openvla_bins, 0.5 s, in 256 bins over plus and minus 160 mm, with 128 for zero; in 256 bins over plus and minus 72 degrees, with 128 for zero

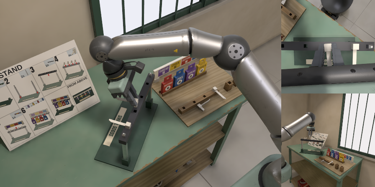R -22 22 924, 39 67 64, -24 74 -63, 15. Camera 980, 0 -65 -76

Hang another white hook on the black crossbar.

126 133 131 128 132 134 0
